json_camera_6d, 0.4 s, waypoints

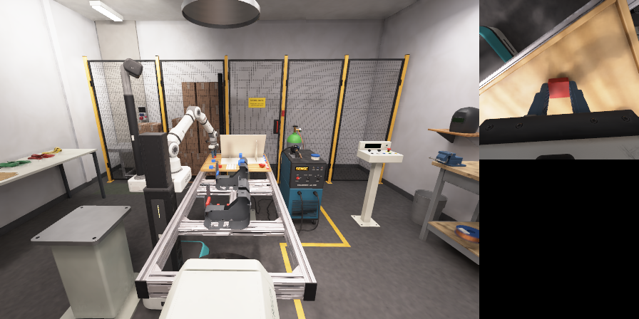R -259 -33 2027, 1 95 31, 48 -27 84, 31. Base. Camera 638, 0 -96 -30
{"arm": {"position": [-0.259, -0.033, 2.027], "rotation": [-0.879, -0.141, 0.455, 0.476, -0.272, 0.836], "gripper": 0.031}, "base": [0.000, 0.000, 0.000]}

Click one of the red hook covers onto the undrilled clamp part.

{"arm": {"position": [-0.258, -0.052, 2.008], "rotation": [-0.879, -0.141, 0.455, 0.476, -0.274, 0.836], "gripper": 0.000}, "base": [0.000, 0.000, 0.000]}
